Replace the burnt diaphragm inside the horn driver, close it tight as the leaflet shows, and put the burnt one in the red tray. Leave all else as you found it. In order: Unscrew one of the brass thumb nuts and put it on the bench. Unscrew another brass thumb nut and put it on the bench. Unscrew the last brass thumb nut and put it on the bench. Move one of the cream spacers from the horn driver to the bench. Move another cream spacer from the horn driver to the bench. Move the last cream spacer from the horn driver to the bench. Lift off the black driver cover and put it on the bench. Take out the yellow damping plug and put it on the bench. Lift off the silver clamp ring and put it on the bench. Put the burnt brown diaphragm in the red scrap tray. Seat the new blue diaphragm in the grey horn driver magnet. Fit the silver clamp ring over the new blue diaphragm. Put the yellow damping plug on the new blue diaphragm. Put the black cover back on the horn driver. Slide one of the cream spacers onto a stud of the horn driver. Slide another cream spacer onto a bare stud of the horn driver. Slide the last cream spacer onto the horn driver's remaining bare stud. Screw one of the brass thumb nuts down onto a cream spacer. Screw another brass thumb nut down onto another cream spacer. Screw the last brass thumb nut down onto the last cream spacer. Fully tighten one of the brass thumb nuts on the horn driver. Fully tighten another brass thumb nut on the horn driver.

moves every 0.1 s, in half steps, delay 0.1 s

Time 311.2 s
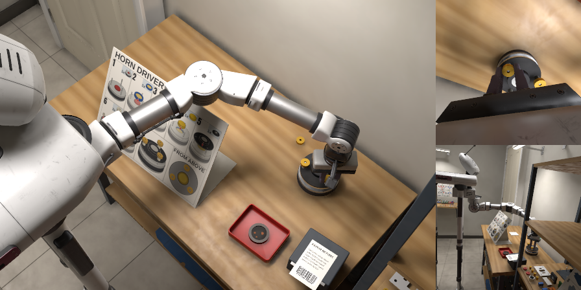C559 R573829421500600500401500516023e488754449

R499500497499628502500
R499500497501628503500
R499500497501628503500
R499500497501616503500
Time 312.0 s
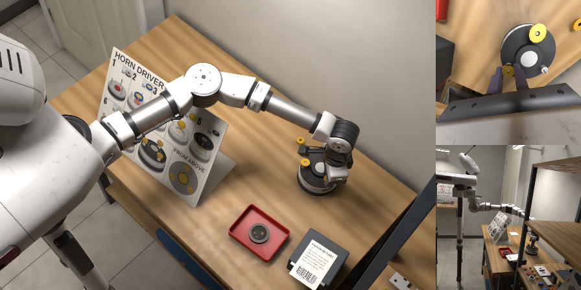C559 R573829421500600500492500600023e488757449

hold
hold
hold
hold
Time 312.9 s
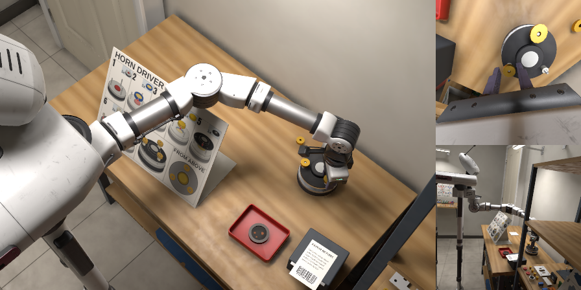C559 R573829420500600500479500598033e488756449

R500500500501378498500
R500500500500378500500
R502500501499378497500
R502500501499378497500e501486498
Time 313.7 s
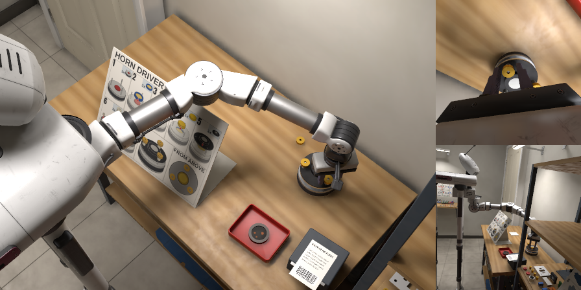C559 R573829420500600500406500467033e488753448

R499500502501378498500
R500500500500378500500
R500500500499378497500
R500500500499376497500
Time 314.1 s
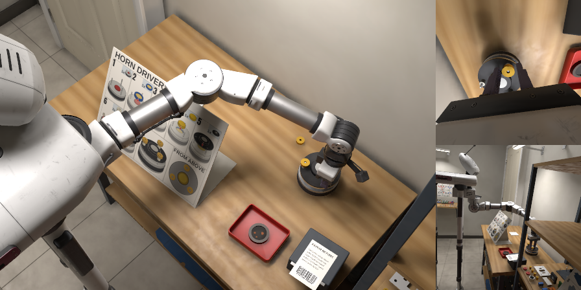C559 R573829420500600500453500412033e489751447

R499500502501376498500
R500500500500378500500
R500500500500378500500
R500500500501378498500e501480492
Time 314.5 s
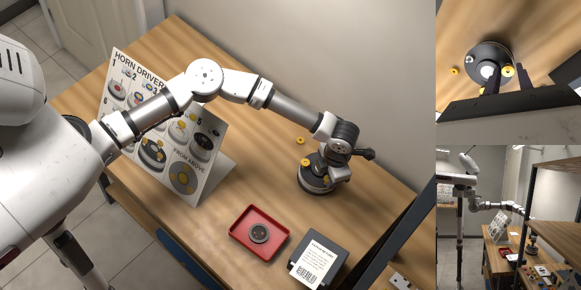C559 R573829420500600500546500411033e489748446

R500498500501378498500
R500498500499378497500
R500500500499378497487
R500500500500406500500
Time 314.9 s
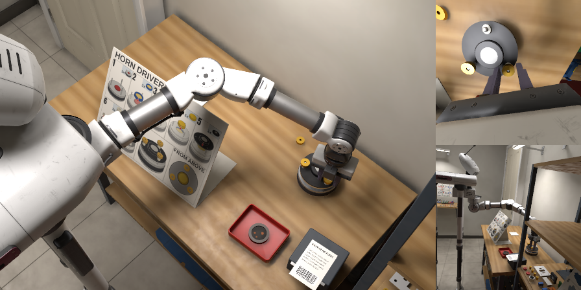C559 R573829420500600500594500466033e489746445

R500500500500452500500
hold
hold
R500500500500532500500
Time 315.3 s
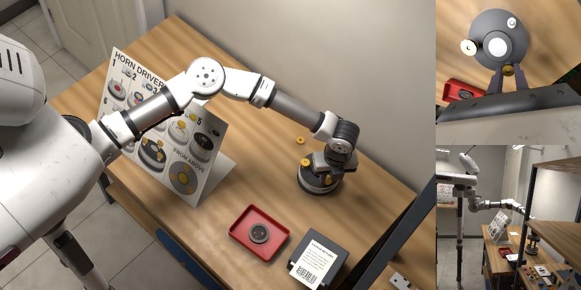C559 R573829420500600500600500508023e490744444

R500500500500580500500
R500500500501614503500
R500500500501626503500
R500500500499628502500
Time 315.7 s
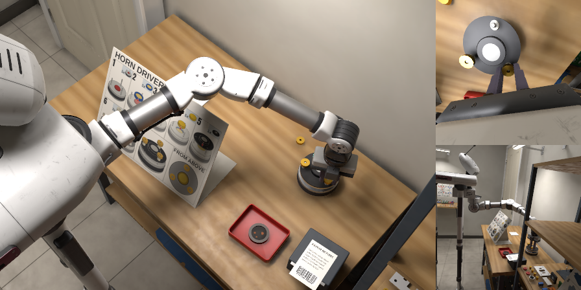C559 R573829420500600500593500463023e489746445

R500500500499628502500
R500500500499628502500
R501500498500628500500
R501500498500628500500
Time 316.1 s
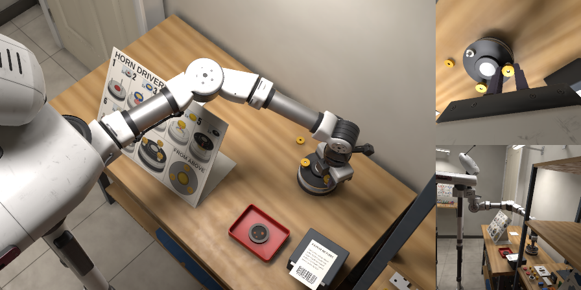C559 R572829420500600500519500402023e489750447

R501502498499628502500
R501502498501628503500
R501502498501628503500
R501502498499628502500
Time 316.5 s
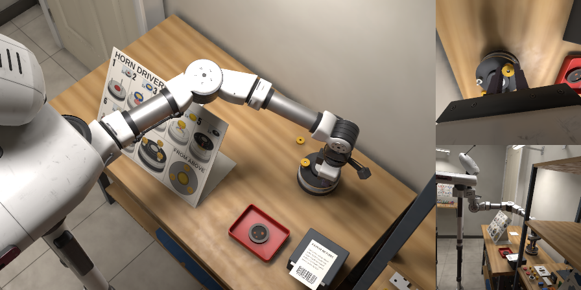C559 R572829421500600500436500423023e488752448

R501502498499628502500
R501502496499628502500
R501502496499628502500
R499502496499628502500
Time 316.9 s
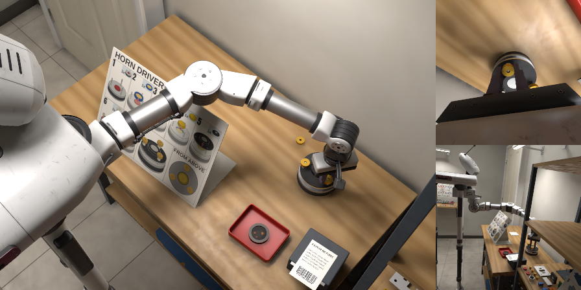C559 R573829421501600500400501502023e488755449

R499502497499628502500
R499502497501628503500
R499502497501628503500
R499502497501628503500
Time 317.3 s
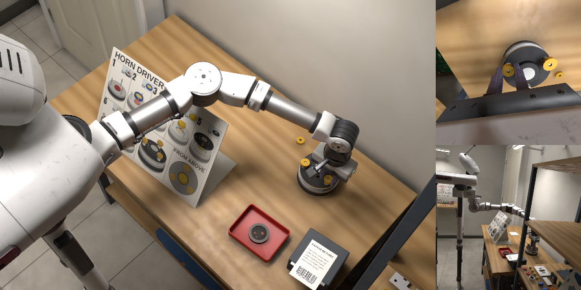C559 R573829421501600500439500579023e488756449

R499502497501628504500
R499500497501598503500
R499500497499550502500
hold
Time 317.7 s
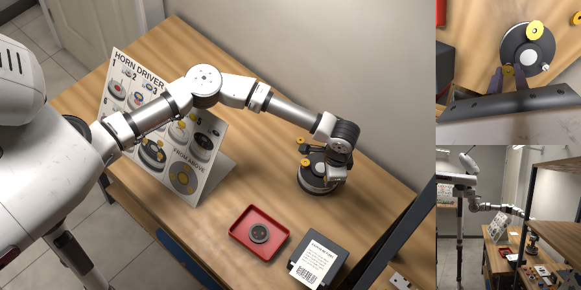C559 R573829421500600500510500600023e488757449

hold
R499500497500500500510
hold
hold
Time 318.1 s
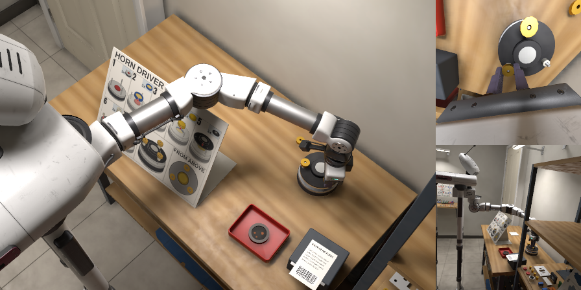C559 R573829421500600500512500599024e488757449

hold
hold
R500492500
R500476500500498500500
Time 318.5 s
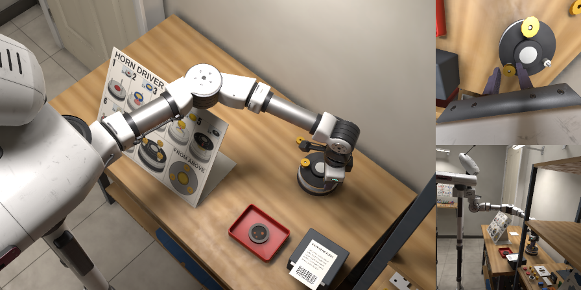C559 R573829420500600500512500599033e488757449

R492470499500470500500
R480476498500428500503
R465484497500396500500e475468525
R452484499500384500500e468466534
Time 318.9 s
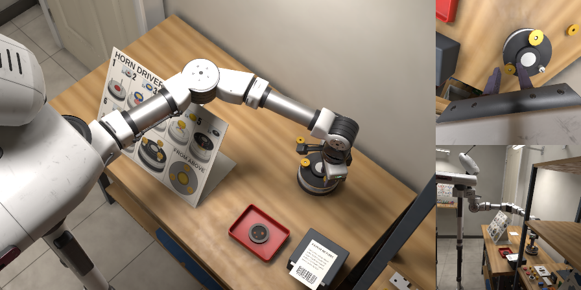C559 R569824420500600500471500596033e486753452

R442484509501380498500e459464541
R439486520498378499500
R443492534498376499500
R448498544498376499500
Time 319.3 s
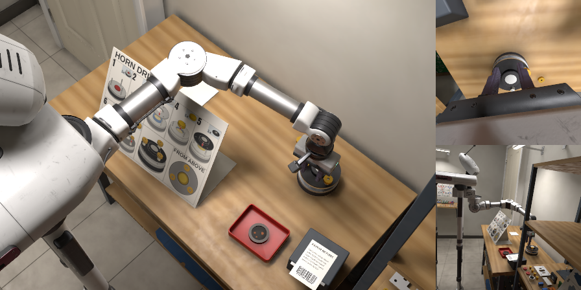C559 R559821422500600500414500551036e479747458

R454504550500374500500
R460508557500374500500
R468512559500374500500
R475516563501374498500
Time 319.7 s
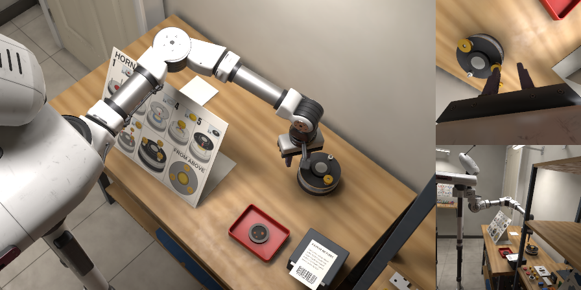C559 R550822433500600500406500467036e470743466

R483520564501372498500
R492522565501372498500
R498528563498374499500e492494504
R505532563501374498500e497500501
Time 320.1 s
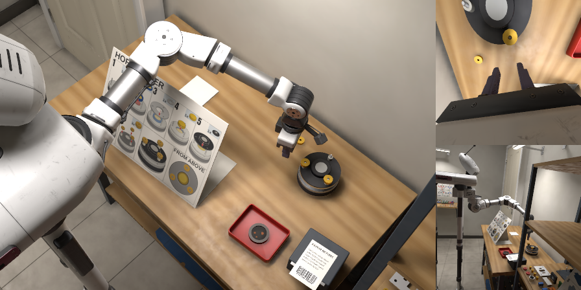C559 R547827447500600500477500403036e464741470

R512534559501374498500e507510498
R518536554501374498500e515516494
R529538547501376498500
R535538541501378498500
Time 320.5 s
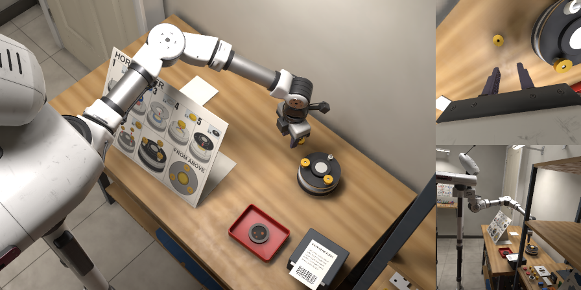C559 R550834458500600500561500421036e467744468

R538536533501378498500
R536534526501380498500
R530526516501382498500
R522518509503384499500
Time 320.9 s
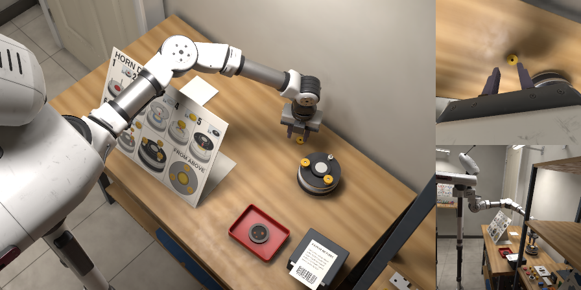C559 R558841464500600500600500492036e474749464

R513510506503412499500
R506504502501456498500
hold
hold
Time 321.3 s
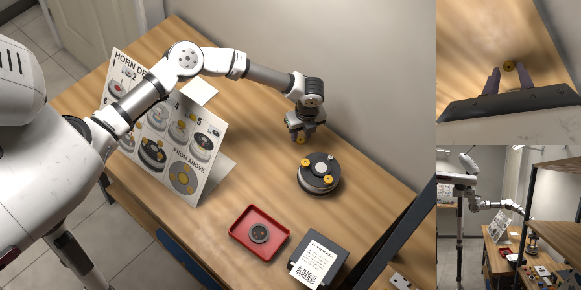C559 R559843464500600500595500532036e476749462

hold
R501512498
R501524498
R501528498
R502522501
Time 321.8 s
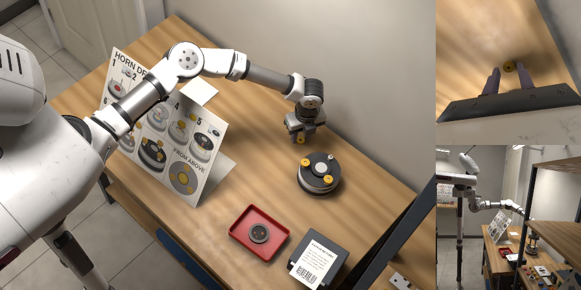C559 R559845464500600500595500532036e476751462

R500512500
R500506500
R500500500
R500500500500500500484
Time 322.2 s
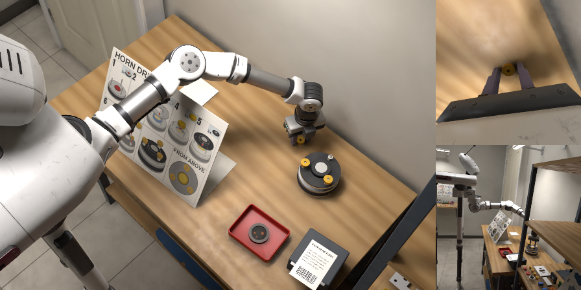C559 R559848464500600500595500531036e477752462

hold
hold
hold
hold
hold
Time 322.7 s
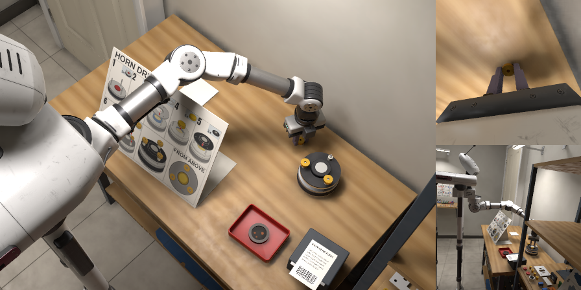C559 R559848464500600500595500531023e477752462

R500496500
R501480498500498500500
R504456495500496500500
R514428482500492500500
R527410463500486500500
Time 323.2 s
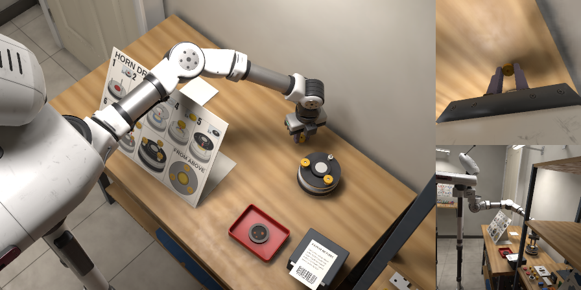C559 R560842463500600500594500533023e476750462

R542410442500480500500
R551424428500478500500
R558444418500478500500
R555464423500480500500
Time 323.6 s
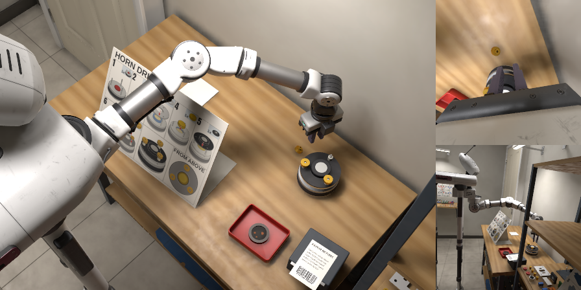C559 R570824449500600500588500547020e483741452

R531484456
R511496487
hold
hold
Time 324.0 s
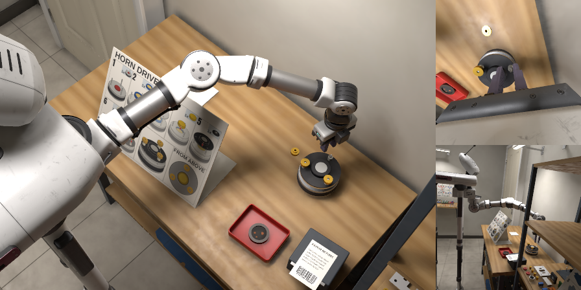C559 R574822444500600500586500552020e486742448

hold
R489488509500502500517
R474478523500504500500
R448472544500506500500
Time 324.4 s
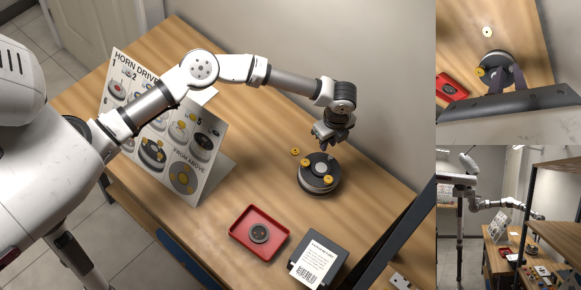C559 R573821445500600500586500551020e486741449

R428476560500510500500
R416478571500514500500e417474574
R413482574497516501500e414484571
R411486574497520501500e412484562
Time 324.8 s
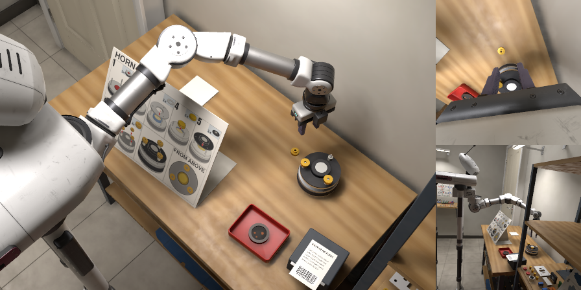C559 R556815459501600500590499543037e469733464

R411488574499522502500e412490556
R411490574499524502500e409502554
R411492574499526502500e411502547
R411492574499528502500e410496538
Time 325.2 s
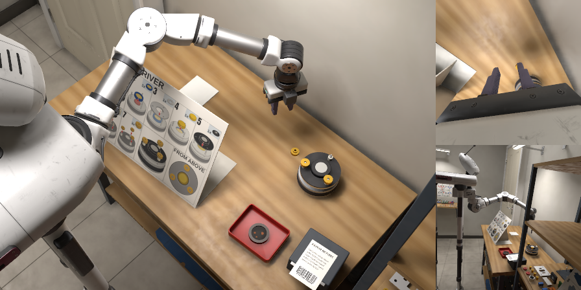C559 R538813474501600500596500527037e450732474

R411492574499530502500
R411492574499532502500
R411496574500532500500
R411496574500534500500
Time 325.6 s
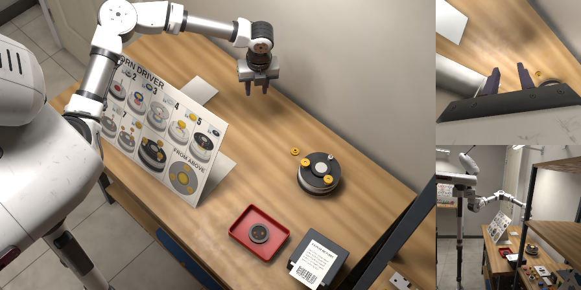C559 R520811489500600500600500505037e433731480

R410496576499534502500
R411496574499534502500
R413496574500532500500
R413496574500532500500
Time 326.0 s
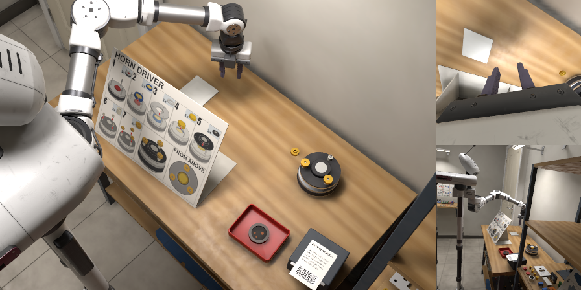C559 R502811504501600500598499482037e417732482

R411498574499532502500
R411500574499532502500
R411500574499532502500
R410498576500530500500
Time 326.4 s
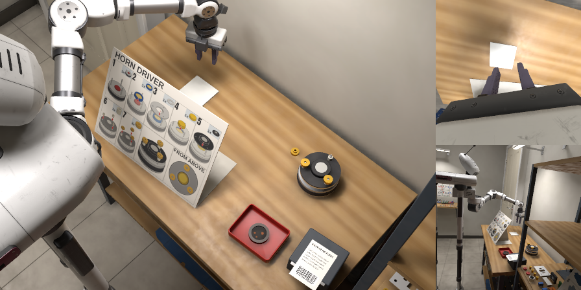C559 R484810519500600500592500460037e404734482

R411500574500528500500
R411502574500526500500
R413502573500524500500
R413502574500522500500
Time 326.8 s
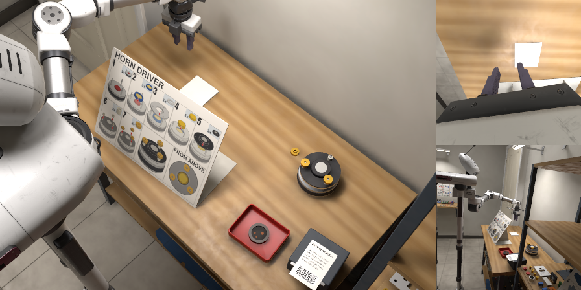C559 R466810534501600500583499444037e394737481

R413504574501518503500
R413508574501516503500
R416510569500512500500
R434514554500508500500
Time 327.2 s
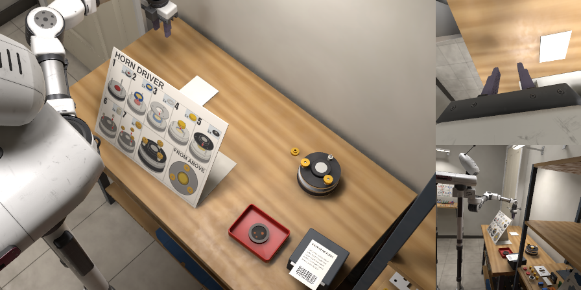C559 R448812549500600500576499435037e390742481

R455514536500506500500
R479510518
hold
hold
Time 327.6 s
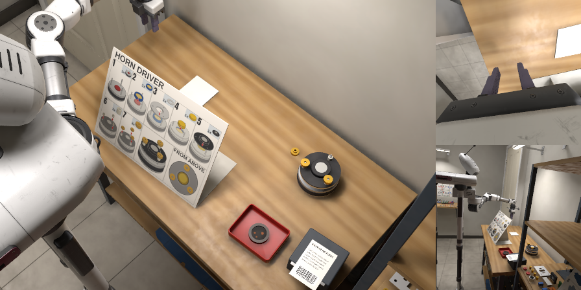C559 R442814554501600499574499433037e390744481

hold
R500500500 B500499500
B500497500
B500493499
B500489498
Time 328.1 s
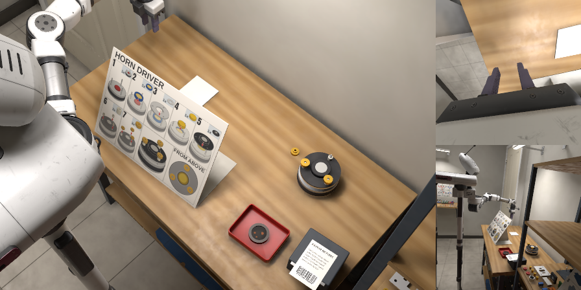C559 R443814553500600499574499433037e390744481

B501485497
B501482497
B501478497
B501475496
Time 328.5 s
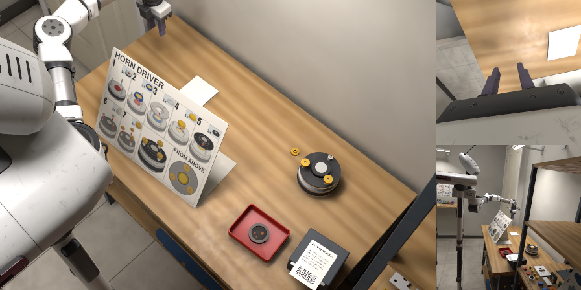C559 R450814548500600499573499432037e397744476

B501472496
B501469495
B501466495
B501463494
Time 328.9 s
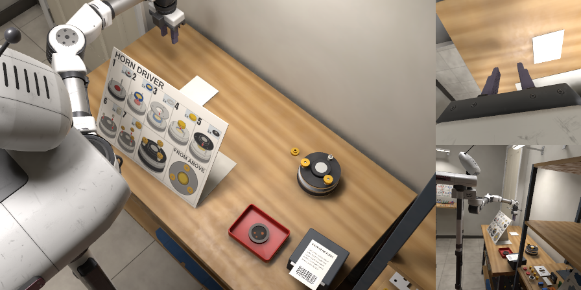C559 R462814538500600499572499431037e407744467

B501461494
B501458493
B501457493
B502455493
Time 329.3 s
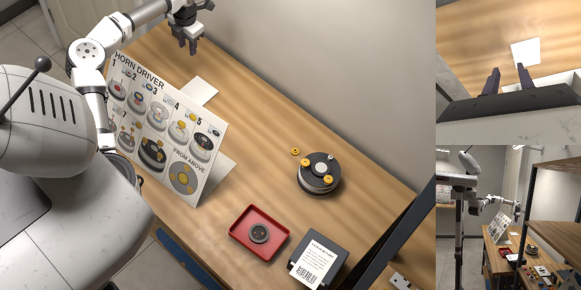C559 R477814525500600499571499430037e422744455

B502454493
B502453493
B501452493
B501452492
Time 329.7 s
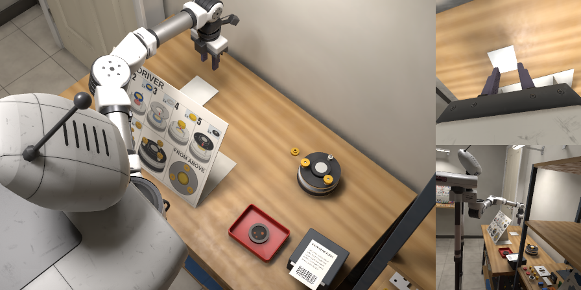C559 R493814512500600500570499429037e434744445

B501452492
B502452492
B502452493
B502453493
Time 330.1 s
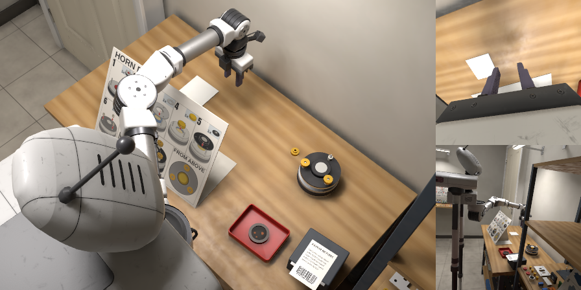C559 R510814496500600500568499427037e450744430

B501455493
B501456493
B501458493
B501459494
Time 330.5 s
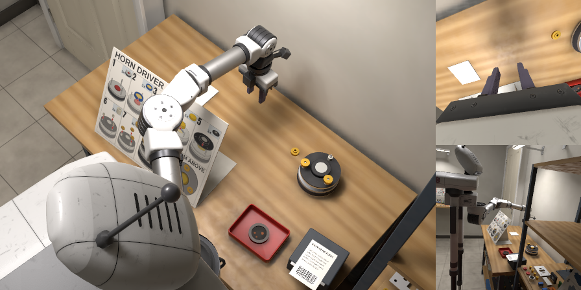C559 R528814479500600500567499426037e469744413

B501462494
B501464495
B501467495
B501470495
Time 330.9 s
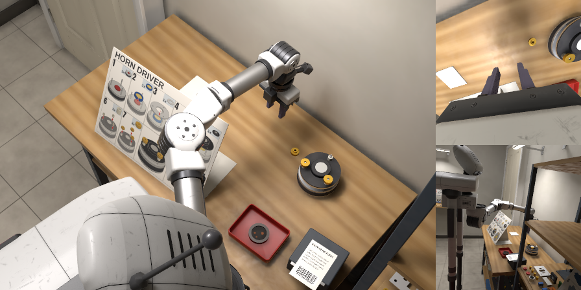C559 R541814467500600500566499425037e480744401

B501473495
B501476496
B501480497
B501484498
